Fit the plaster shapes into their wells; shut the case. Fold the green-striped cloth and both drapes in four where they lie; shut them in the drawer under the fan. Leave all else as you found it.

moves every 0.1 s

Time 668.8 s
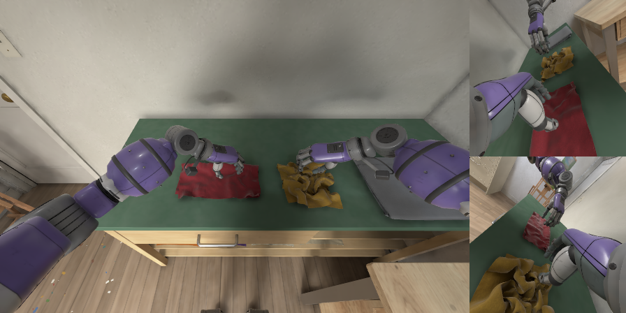C549 R566619338483597517404480518034t514522624i521571625m504572625r487573622e612566258 L499625339507600504404508473047t515484625i521422626m504422625r487421622e422582279 E500549

R530504511492500505500 L529504510498514505500
R525504509493500504500 L524504508498511504500t500501500i500499500m500499500r500499500
R518503507494500503500 L518503506498509503500
R513502505496500502500 L512502504499506502500
R507501502 L506501501500503501500
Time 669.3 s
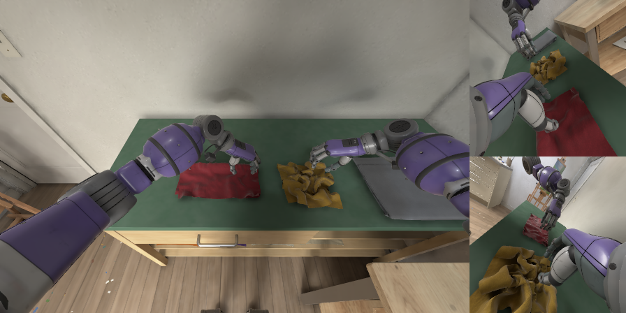C549 R578621342475597506406475521036t515521624i521572625m504572625r487573622e607567267 L510627343500600500400500492049t514485625i521421626m504421625r487420622e438578289 E500549

L502500500
R500500500
hold
Li500499500m500499500
L501503500500501500500
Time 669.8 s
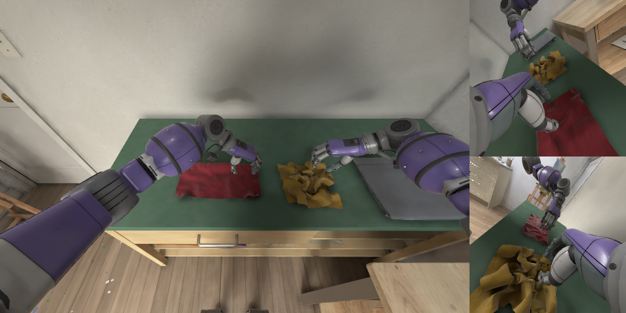C549 R578621342475597506405475521036t515521624i521572625m504572625r487573622e607567267 L511627343500600500400500493050t514486625i521420626m504420625r487420622e438578289 E500549

L503506500t501502500i500498500m500498500r500498500
L505510499500502500500
L505512499500502500500t500503500i500498500m500498500r500498500
L506512498500502500500r500498500
L505513499500502500500t500502500i500498500m500498500r500498500
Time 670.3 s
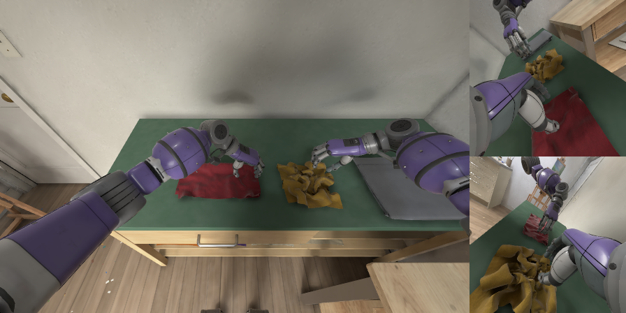C549 R578621342476597506405475521036t515521624i521572625m504572625r487573622e607567267 L513633342500600500400500496055t515488625i521418626m504418625r487417622e442579289 E500549

L505513499500502500500
L505513499500502500500t500501500
L504511499
L502510499
L501508500
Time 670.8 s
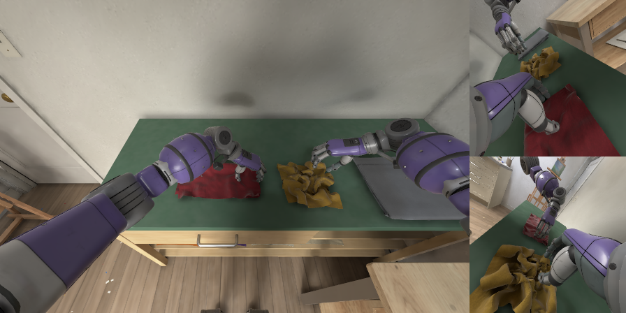C549 R578621342476597506405475521036t515521624i521572625m504572625r487573622e607567267 L515639342500600500400500499057t515489625i521417626m504417625r487417622e446580288 E500549

L500506500
hold
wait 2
L500501500
L500503500
L500504500
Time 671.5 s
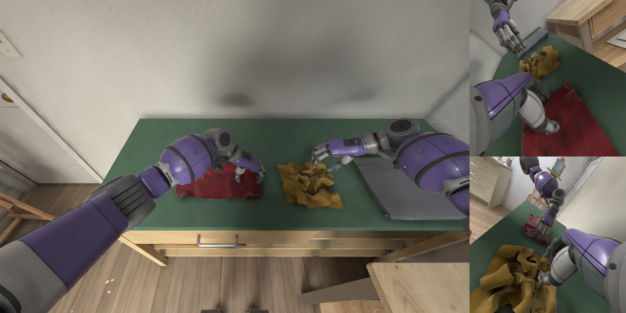C549 R578621342476597506405475521036t515521624i521572625m504572625r487573622e607567267 L515641342500600500400500499057t515489625i521417626m504417625r487417622e447581288 E500549

L500504500
L500504500
L500504500
L500504500
L500505500
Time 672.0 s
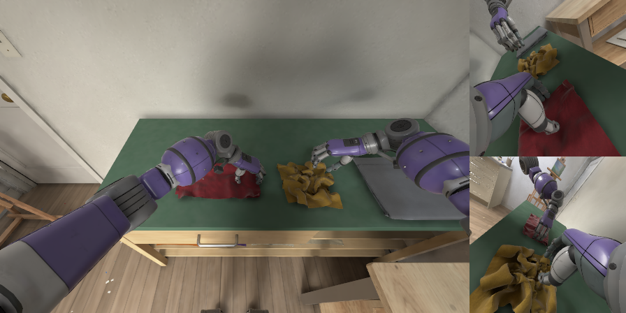C549 R578621342476597506405475521036t515521624i521572625m504572625r487573622e607567267 L515643342500600500400500499057t515489625i521417626m504417625r487417622e447581288 E500549

L500505500
L500506500
hold
L499505500m500498501
Lt500497500i499502500m500500501r500504500
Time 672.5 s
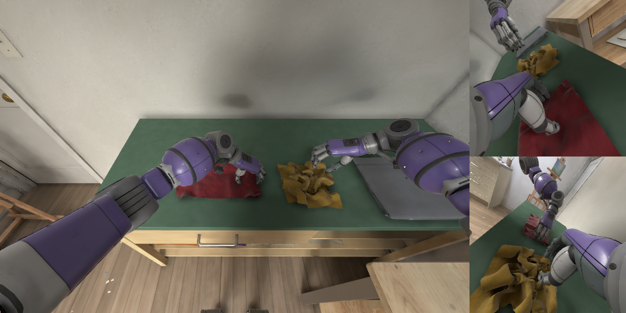C549 R578621342476597506405475521036t515521624i521572625m504572625r487573622e607567268 L516643342501600500400501499057t515490625i521418625m504418625r487417622e448581288 E500549

L497504500t500490499i499506500m500502500r500507500
Lt501480497i499511499m500505499
L496504500500500501500t502469493i500518497m500510498r500504500
L495504500t502471492i500520496m500512498r500505500
L495504500t501484496i500515497m500510499r500507500
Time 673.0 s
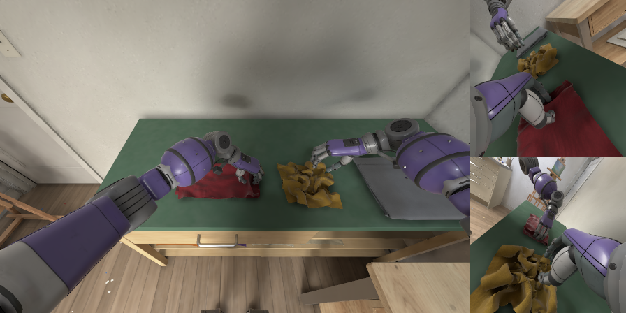C549 R578621342476597506405475521036t515521624i521572625m504572625r487573622e607567267 L514643342501600500400501499017t517462619i521433623m504427623r487424622e447581287 E500549

R500500500 L496503499t500497500i500506499m500505500
L497503499t499511504i500495502m500499501r500501500
L497503500t498520506i500489503m500496502r500497500
L496503500t499521505i500488503
L496504500t499512503m500498503r501500500
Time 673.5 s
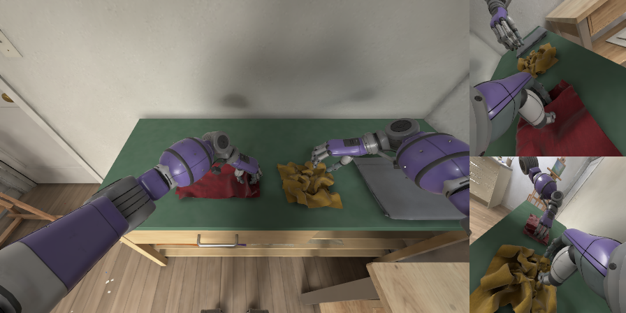C549 R578621342476597506405475521036t515521624i521572625m504572625r487573622e607567267 L513643342501600500400501499025t515472623i521433624m504429624r487427622e446582287 E500549

L496505499t500508502i501492502r500501500
L496505499t500502501i500496501m500498501r500504500
L495506499t500494500i500502500m500501500r500506500
L495506499t501485497i500508499m500504499
L495506499t502475492i500515496m500508498
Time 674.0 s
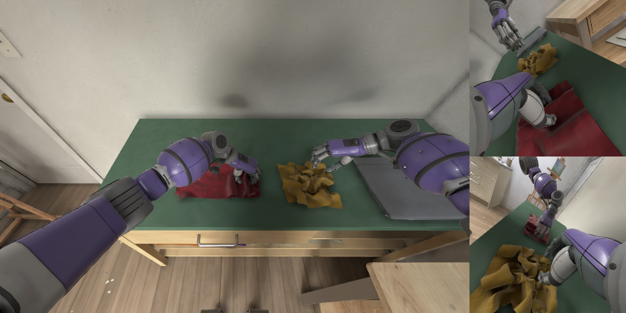C549 R578621342476597506405475521036t515521624i521572625m504572625r487573622e607567267 L512643342501600501400501499027t515472624i521431625m504428625r488432622e445582287 E500549

L496505499t503471488i500518495m500510497r500502500
L495504500t502479491i500515496m500508498r500503500
L495503500t501489495m500506499r500503500
L496504500t502490496i499511497m500504500r500504500
L496505499t502489496i499513496m500504500r500504500
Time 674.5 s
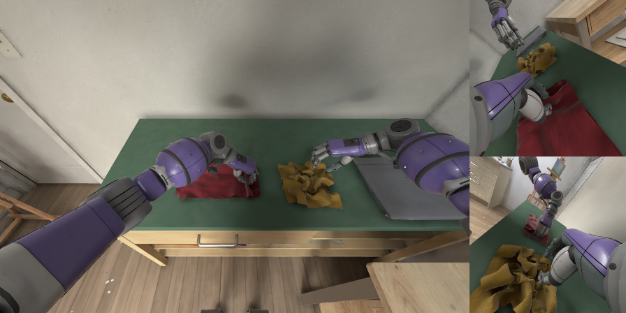C549 R578621342476597506405475521036t515521624i521572625m504572625r487573622e607567267 L511643342501600500400501499000t516452618i521440623m504438623r488436622e445582287 E500549

L495505499t502490496
Lt502488495i499514495m500505499r500503500
L494506499i499515495r500503500
Lt502487494i499516495m500506498
L493506499i499517494
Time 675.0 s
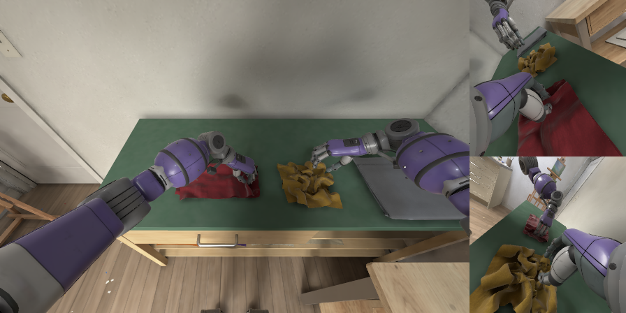C549 R578621342476597506405475521036t515521624i521572625m504572625r487573622e607567267 L510643342501600500400501499000t516451618i521439624m504440624r488441622e444582287 E500549

L493506499t502486493r500502500
L493506499i499518494m501506498
L493506500
Lt502485493
L495506499i498518493m500507497r500501500
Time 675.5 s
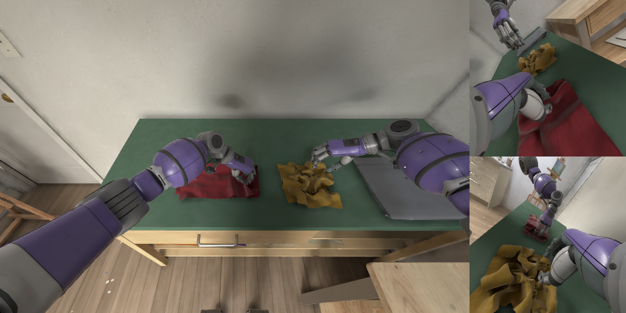C549 R578621342475597506405475521036t515521624i521572625m504572625r487573622e607567267 L509643342501600500400501499000t517451619i522439625m504440624r488443622e443582287 E500549

Lt502484492
Li498519493r500501500
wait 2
L496505499m500508497r500501500
hold
Lt502483491
Li497520492
Lm501507497
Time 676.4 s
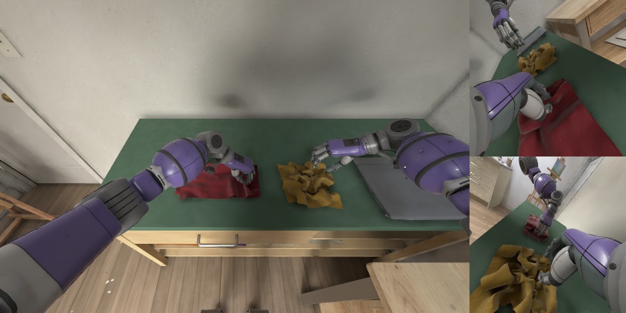C549 R578621342476597506405475521036t515521624i521572625m504572625r487573622e607567267 L509643342501600500400501499000t517451619i522439625m503442624r488445622e443582286 E500549

hold
hold
Lr500501500
L497502501500500502500
L497499501
L497495501
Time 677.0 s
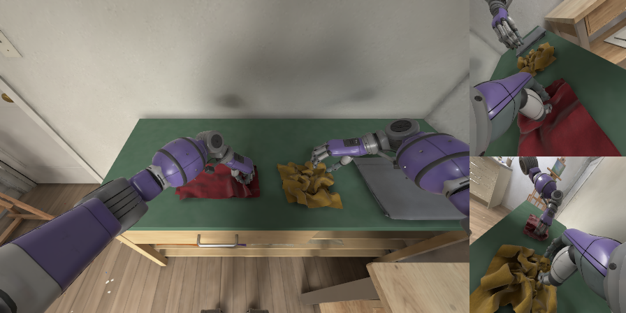C549 R578621342476597506405475521036t515521624i521572625m504572625r487573622e607567267 L508643342500600500400500499000t516451619i520439625m504442624r488445622e442582286 E500549

L498491500
L499488500
L498488500
L498490500
L498491500
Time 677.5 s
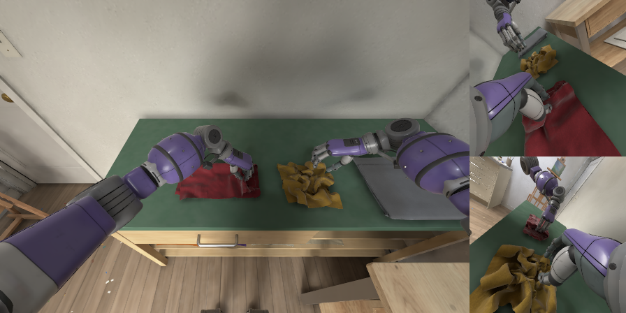C549 R578621342476597506405475521036t515521624i521572625m504572625r487573622e607567267 L507637342499600500400499499000t516451619i520439625m504442624r488446622e440581287 E500549

hold
hold
L500500499
hold
hold
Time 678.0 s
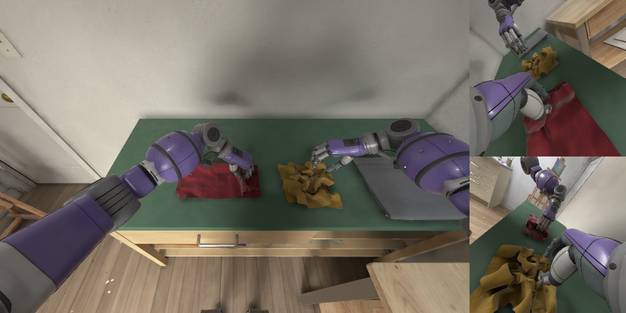C549 R578621342476597506405475521036t515521624i521572625m504572625r487573622e607567267 L507636342499600500400499499000t516451619i520439625m504442624r488446622e439580287 E500549

hold
L500501500
L500502500
L500506500
L501509500
L501510500t502491497i500516495m501505499r500499500
L502508500t500507502i501505498m500499500r500494500
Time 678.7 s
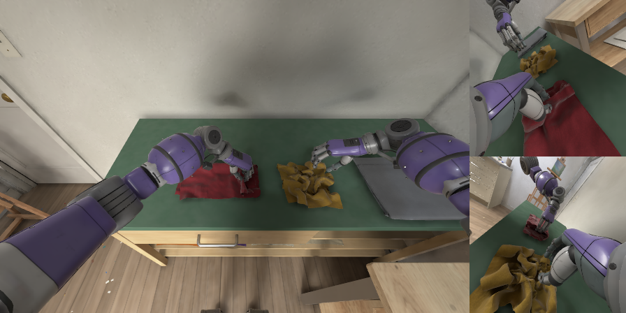C549 R578621342476597506405475521036t515521624i521572625m504572625r487573622e607567267 L507639342499600500400499499000t516451620i520439626m504442624r488445622e440581287 E500549

L504504499t499518505i501498500m500494501r500492499
L505501500i500499500m500497501r500494500
L506500500t499519503i500491501m500492501r500492500
L507499500t500506501i500497500m500498500r500497500
L508499500t500507500i500493500m500493500r500493500
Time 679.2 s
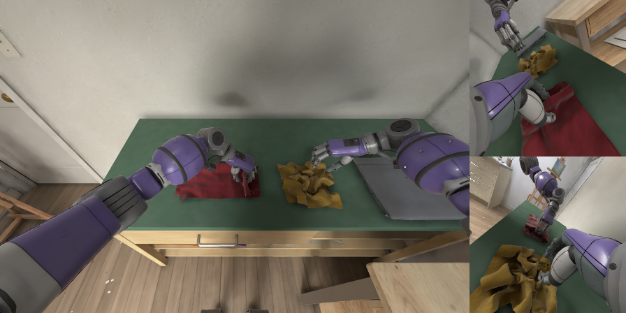C549 R578621342476597506405475521036t515521624i521572625m504572625r487573622e607567267 L510640342499600500400499499022t515472625i521435626m504435625r488435622e443581287 E500549

L507500500t501500500i500499500m500499500r500498500
L506501500t500506500i500494500m500494500r500493500
L505501500t500502500i500498500m500499500r500498500
L504502500t500507500i500493500m500493500r500493500
L502502500t500510500i500489500m500489500r500490500
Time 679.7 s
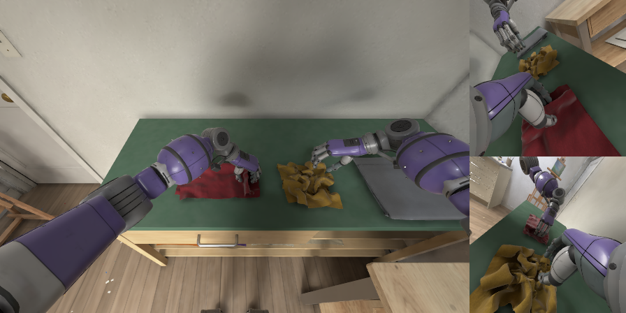C549 R578621342476597506405475521036t515521624i521572625m504572625r487573622e607567267 L513640342499600500400499499032t515477625i521430626m504430625r488429622e445581288 E500549

Lt500512500i500488500m500488500r500488500
hold
hold
hold
L500501500
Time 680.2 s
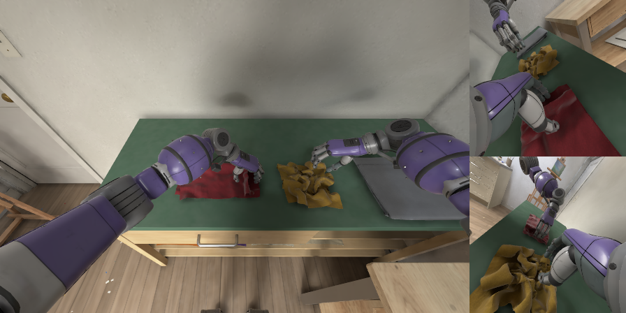C549 R578621342476597506405475521036t515521624i521572625m504572625r487573622e607567267 L513640342499600500400499499055t515488625i521418626m504418625r488417622e445581288 E500549

L501502500
L502504500
L502505500
L501505500
L501504500
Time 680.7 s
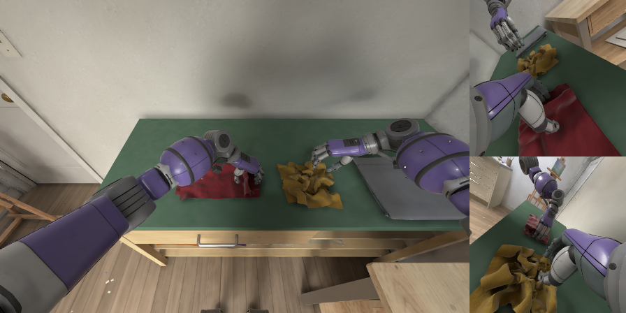C549 R578621342476597506405475521036t515521624i521572625m504572625r487573622e607567267 L514642342499600500400499499055t515488625i521418626m504418625r488417622e447581287 E500549

L501504500
L501505500
L501505500
L500505500
Lm500498501
Li500498500
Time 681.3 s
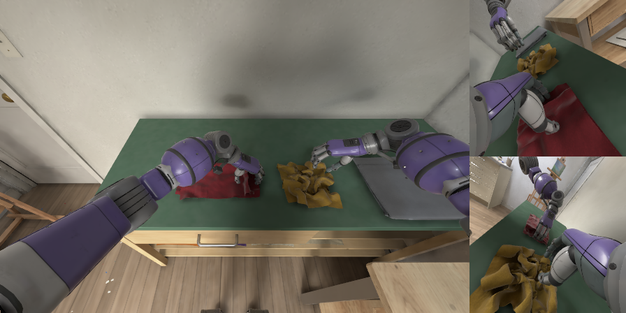C549 R578621342476597506405475521036t515521624i521572625m504572625r487573622e607567268 L515643342500600500400500499055t515489625i521419625m504420625r488417622e448582288 E500549

Lt500498500i499500500m500499501r500503500
L498505499t500493500i500503500m500501500r500508500
L497504499t501486499i500507500m500503500r500507500
L496504500t502475496i500513498m500506499
L496504500t503467492i499520497m500510498r500502500
L495504500t502473492i499520496m500512498r500505500
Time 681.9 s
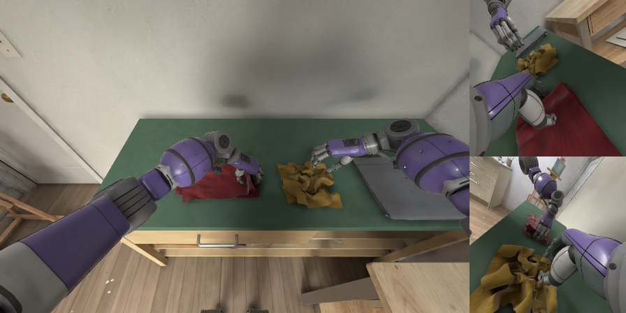C549 R578621342476597506405475521036t515521624i521572625m504572625r487573622e607567267 L514643342500600500400500499026t516467621i521428624m504424624r488424622e447582287 E500549

L495504499t500489497i500513498r500508500
L495504499t499503502i500506499m500506500r500509500
L495504500t499508504i500502501r500507500
L495504500t499510504i500498501m500501501r500502500
L495505500t499513504i500495502m500498502r500497500
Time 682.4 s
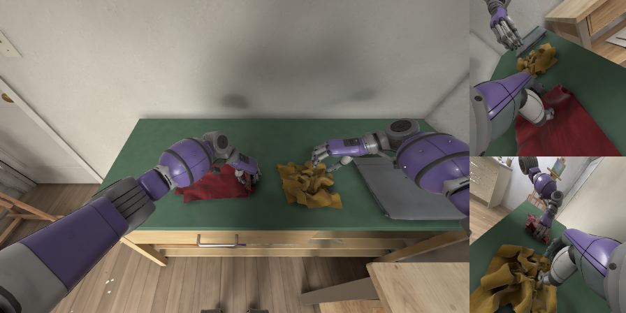C549 R578621342476597506405475521036t515521624i521572625m504572625r487573622e607567267 L513643342500600500400500499012t516463621i521437624m504433624r488435622e446582287 E500549

L494505500t499514503i500493501m500497501r500495500
L494506499t499509502i500495502m500499501r500498500
L494506499499500501500t499507501i500496501m500500501
L494506500t500503501i500499501m500502501r500503500
L494506500t500496500i500501500m500501500r500504500
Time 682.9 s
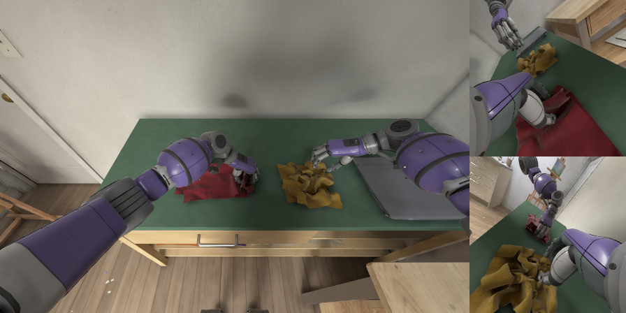C549 R578621342476597506405475521036t515521624i521572625m504572625r487573622e607567267 L512643342501600500400501499027t515473624i521433625m504429625r488432622e445582287 E500549

L494506499t502485497i500507499m500504499
L493505499t503474491i500513496m500508497
L493505500t503472489i500517495m500511497r500502500
L494505500i500516495m500509498r500503500
L495504499r500503500
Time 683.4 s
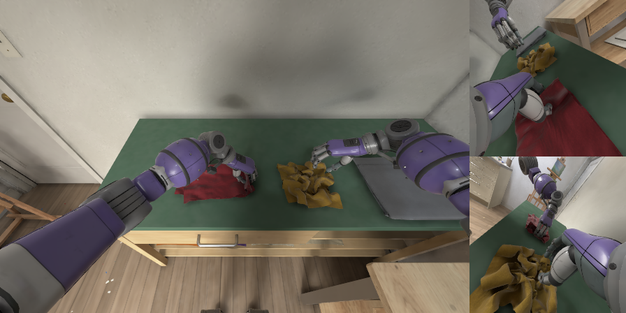C549 R578621342476597506405475521036t515521624i521572625m504572625r487573622e607567267 L510643342500600500400500499000t517451618i521438624m504437623r488436622e444582287 E500549

L495505499i499515495m500505499r500503500
L494505499t501489495i499516495m500506499r500503500
L494505499t501488495r500503500
L493506500i499517494m500506498
L493506500t501487494i499518494m501507498r500503500
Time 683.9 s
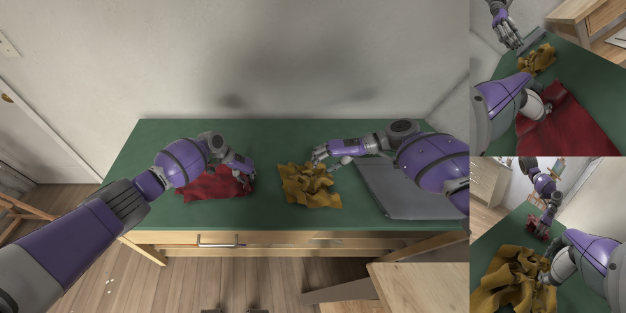C549 R578621342476597506405475521036t515521624i521572625m504572625r487573622e607567267 L510643342501600500400501499000t517450618i521437625m504439624r488440622e444582286 E500549

L493506499
L493506499t501487493i499520493
Lt501486493m500507497
L494506500r500502500
hold
hold
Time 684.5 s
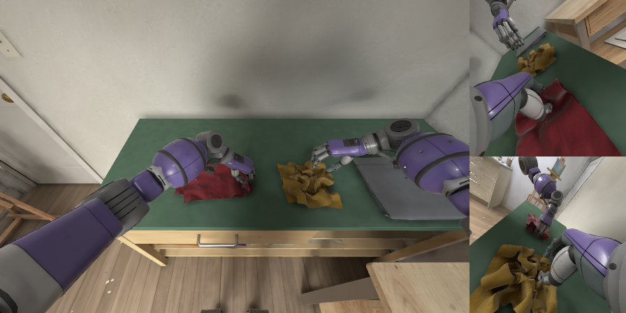C549 R578621342475597506405475521036t515521624i521572625m504572625r487573622e607567267 L509643342501600500400501499000t517450619i521437625m504440624r487443622e443582286 E500549

Lt501485492
hold
hold
Lm501507497
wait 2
L493502499500500501500
L492498499
L492493500500500499500m500508497
L493488500500500498500i499520493
